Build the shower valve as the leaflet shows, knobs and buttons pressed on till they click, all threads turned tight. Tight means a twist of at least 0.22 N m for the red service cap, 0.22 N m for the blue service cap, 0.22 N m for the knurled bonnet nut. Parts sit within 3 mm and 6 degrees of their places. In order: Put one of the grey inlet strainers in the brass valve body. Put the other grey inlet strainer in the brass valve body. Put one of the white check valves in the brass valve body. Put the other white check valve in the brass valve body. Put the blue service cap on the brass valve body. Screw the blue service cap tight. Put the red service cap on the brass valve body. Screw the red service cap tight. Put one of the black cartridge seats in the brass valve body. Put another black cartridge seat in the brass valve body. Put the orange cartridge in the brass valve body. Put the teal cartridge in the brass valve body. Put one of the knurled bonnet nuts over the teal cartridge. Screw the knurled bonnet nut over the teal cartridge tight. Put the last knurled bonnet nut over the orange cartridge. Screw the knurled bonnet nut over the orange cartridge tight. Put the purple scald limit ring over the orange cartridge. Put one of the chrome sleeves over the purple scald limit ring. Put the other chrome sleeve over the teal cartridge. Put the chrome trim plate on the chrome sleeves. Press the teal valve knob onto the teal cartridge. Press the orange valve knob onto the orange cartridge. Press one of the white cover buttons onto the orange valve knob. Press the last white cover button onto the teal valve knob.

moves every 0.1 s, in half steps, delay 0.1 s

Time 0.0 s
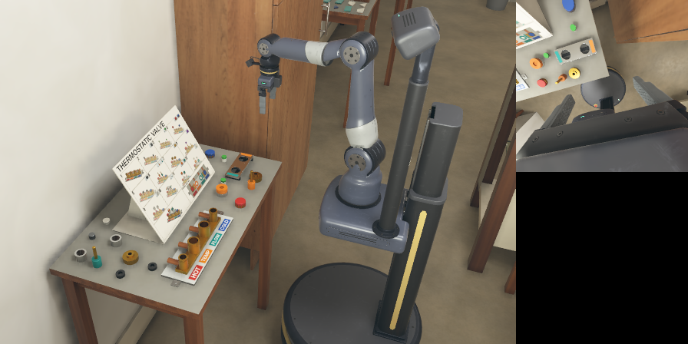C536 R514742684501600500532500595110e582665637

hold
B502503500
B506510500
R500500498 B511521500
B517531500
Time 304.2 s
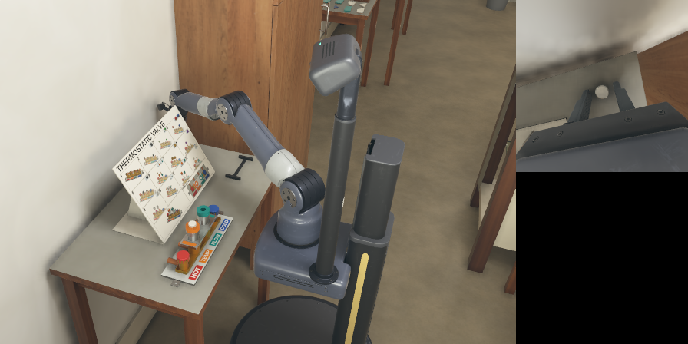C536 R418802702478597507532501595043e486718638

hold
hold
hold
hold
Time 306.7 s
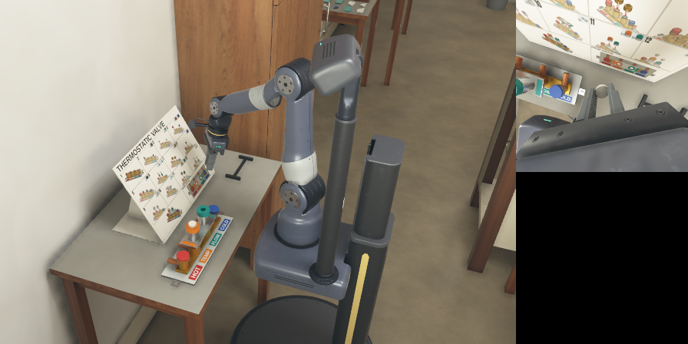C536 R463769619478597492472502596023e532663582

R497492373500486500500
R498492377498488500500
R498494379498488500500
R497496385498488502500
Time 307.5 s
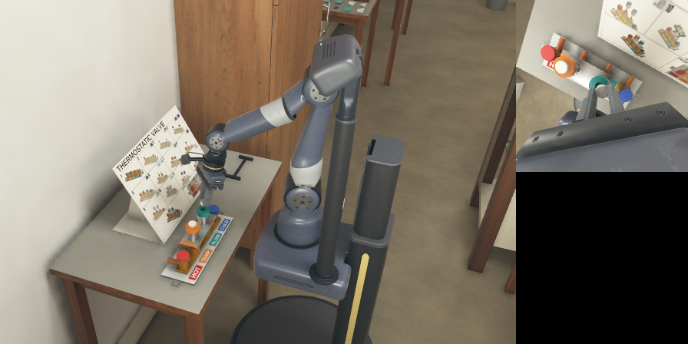C536 R464768574479597490456500590023e546663574

hold
R498500500
hold
R498504500
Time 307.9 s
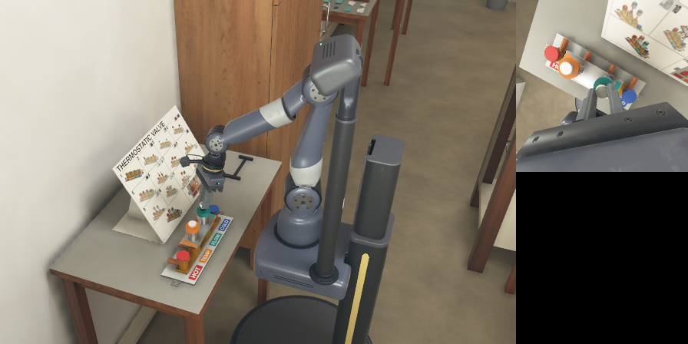C536 R464769571479597489456501590023e545663575

R498508502
R498512502
R500512502
R500508500
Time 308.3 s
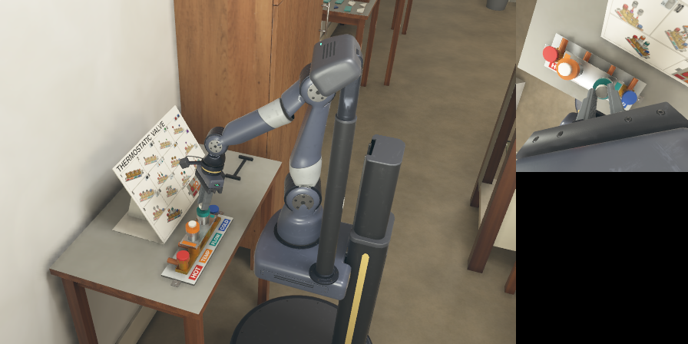C536 R463770571479597489456501590023e543663575

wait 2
R500504500
R500508500
R500514500
R500520500
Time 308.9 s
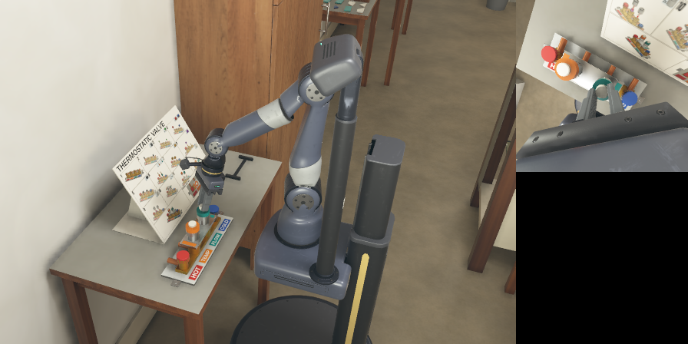C536 R463771571479597489456501590023e543662575

R500516500
R500520500
hold
hold
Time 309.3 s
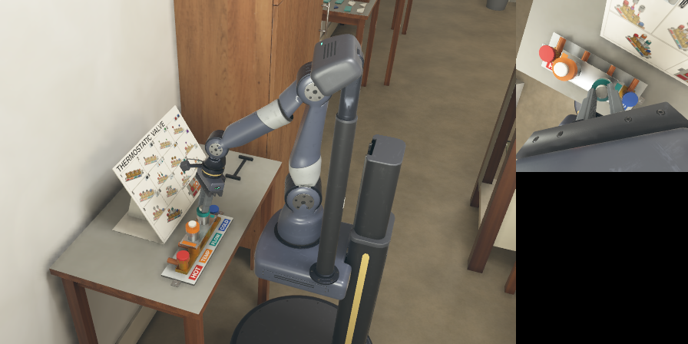C536 R463773571479597489456501590023e541662575

R500508498
R500496498
R500494498
hold
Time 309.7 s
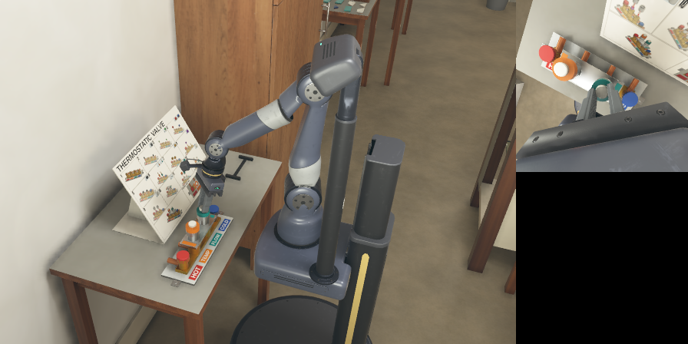C536 R463773571479597489456501590023e542663575

hold
R500494500500500500538
hold
hold
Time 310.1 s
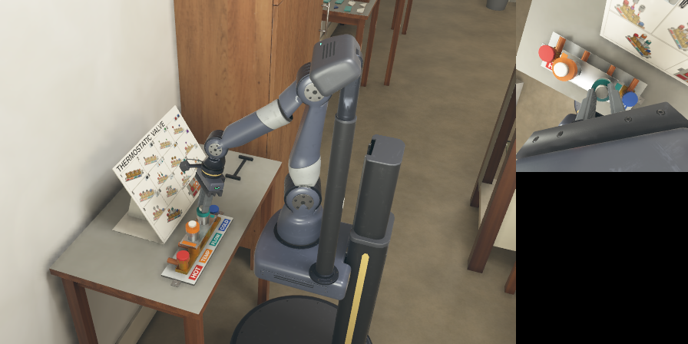C536 R463772571479597490456500590029e542663575

R500498500
hold
hold
hold
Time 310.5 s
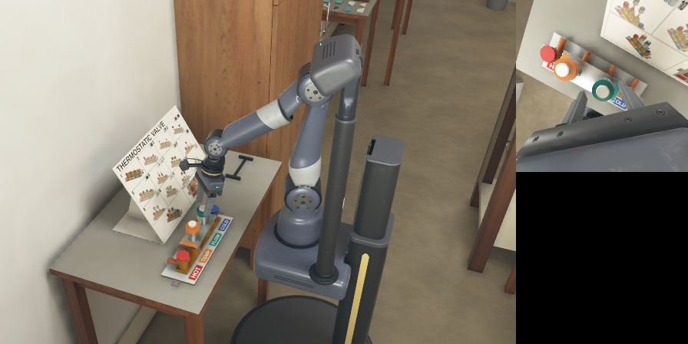C536 R463772571479597489456500590061e542663575

hold
R500486502
R502460502500500498500
R502446502503500494500
R504448501506500487500
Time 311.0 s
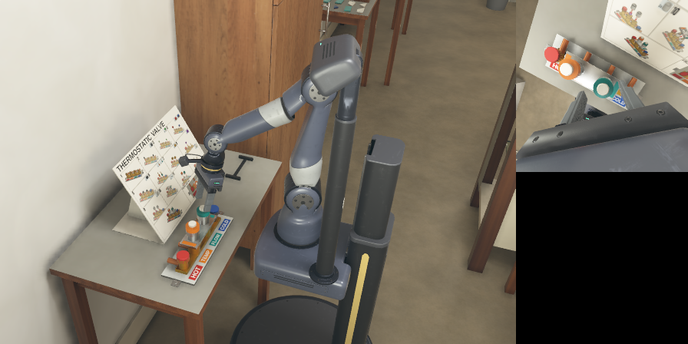C536 R463766571481598490456501590061e545663575

R504452503508500483500
R504448503509500479500
R504456503511500478500
R504474503508500483500
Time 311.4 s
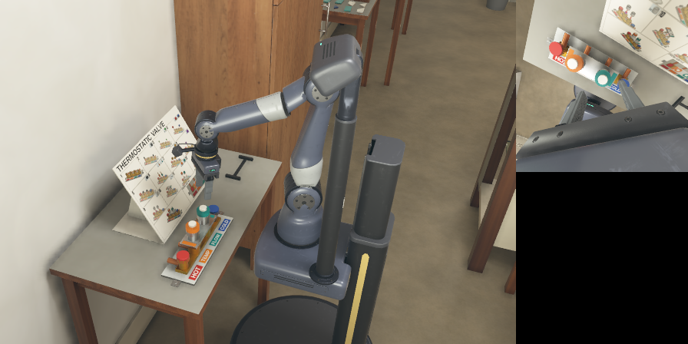C536 R464755572494600497456500590061e546663575

R504488501505500489500
hold
hold
hold
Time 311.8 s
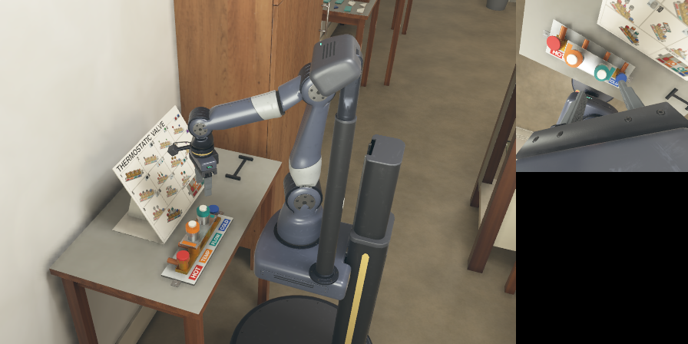C536 R465752572501600500456500590061e543663575

hold
R500500502
R501502504
hold
R500502502
hold
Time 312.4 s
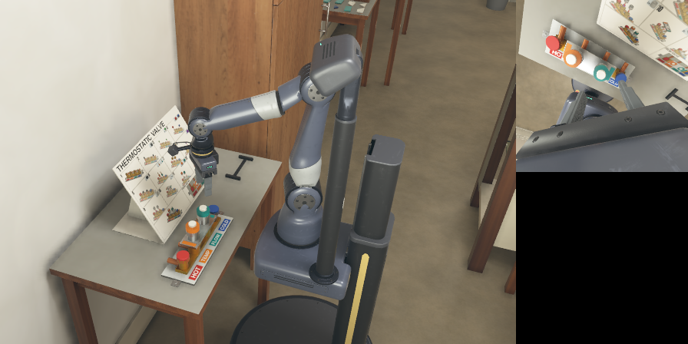C536 R465753572501600500456500590061e543663575

hold
hold
hold
hold
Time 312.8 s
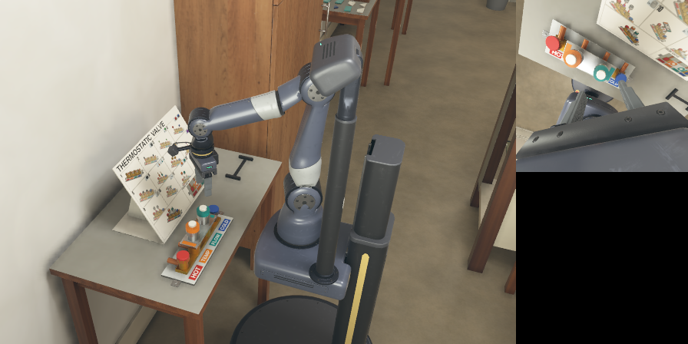C536 R465753572501600500456500590061e543663575

hold
hold
hold
hold
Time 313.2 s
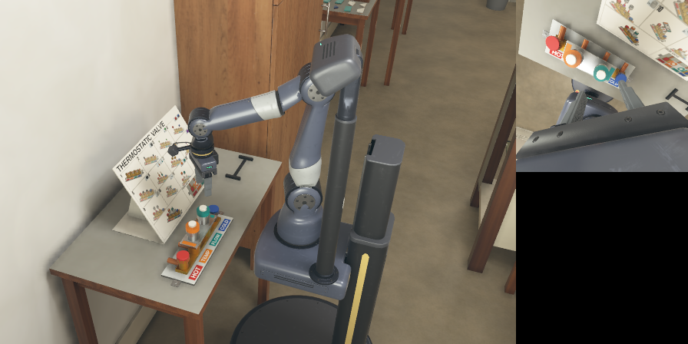C536 R465753572501600500456500590061e543663575

done
